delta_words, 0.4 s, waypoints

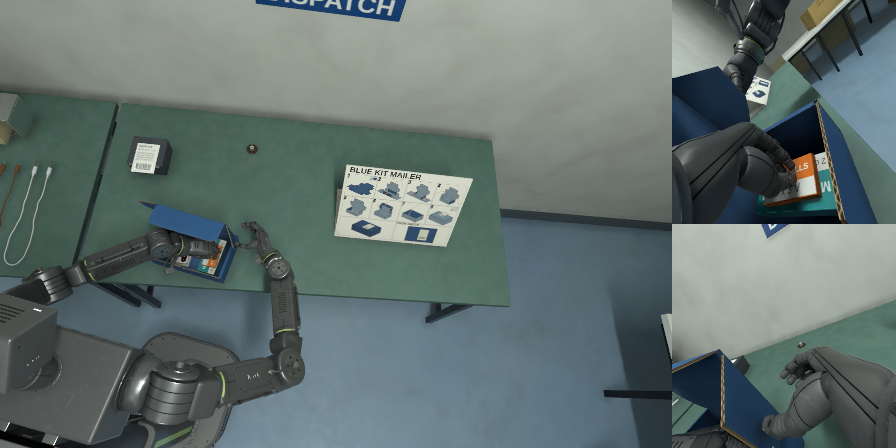R -150 1283 446, -88 41 24, 26 0 97, 49, tips 11 10 105, 18 72 105, 4 72 105, -10 72 102, -23 74 91. L -254 1380 399, 15 99 3, -97 16 -17, 2, tips 12 -33 104, 17 -47 106, 4 -47 105, -10 -48 103, -23 -49 91. Base. Camera 2227, 11 93 36, 99 -12 0

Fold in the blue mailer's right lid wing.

R left 53 up 2 away 18 ccw 1 tipright 3 open 7t503494499i500500500m500501500r500500500 L left 1 down 8 cw 1 open 6t498506502i500500500m500500501r500500500l500499500 B500500500
